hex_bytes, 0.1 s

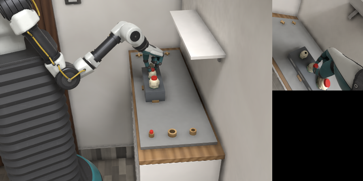R 52 680 1241, 1 100 0, 89 -1 46, 6, tips 15 31 124, 16 59 125, 7 45 63, -10 42 56, -22 42 51. Base. Camera 796, -2 54 84, 100 3 0

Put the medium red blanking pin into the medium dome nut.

800800800800800800FFF7F27798287EA8878308008008008068067ED800800800800800800
